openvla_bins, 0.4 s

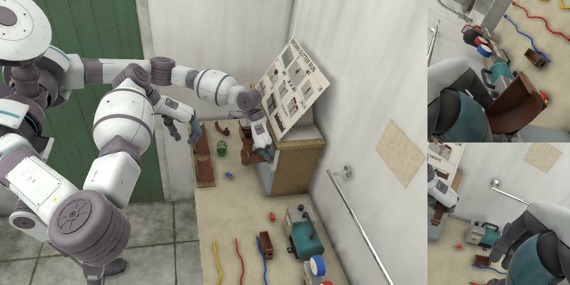R -98 -20 1022, 8 72 69, 98 7 -19, 24, tips 21 36 153, 34 80 154, 9 80 154. L 231 54 1311, 40 64 65, -15 -66 74, 10, tips 22 -38 153, 23 -80 155, 9 -56 79. Base. Camera 1161, 2 -75 -66

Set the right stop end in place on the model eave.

128 128 128 128 128 128 51 128 128 128 128 128 128 128 128 128 128 128 128 128 128 128 41 128 135 128 127 121 128 128 129 131 128 128 128
